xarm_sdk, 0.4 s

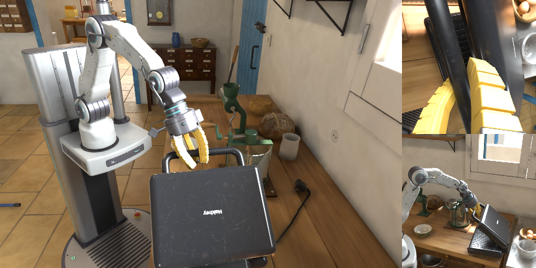R 597 27 244, 50 2 -87, 72 -56 40, 19. Camera 993 -407 672, -58 65 -49, 74 67 2
arm.set_servo_cartesian([596.6, 26.5, 244.2, 155.3, -17.1, 59.9])
arm.set_gripper_position(156)

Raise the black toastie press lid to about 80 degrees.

arm.set_servo_cartesian([655.7, -16.8, 302.7, 147.2, -17.7, 62.9])
arm.set_gripper_position(137)
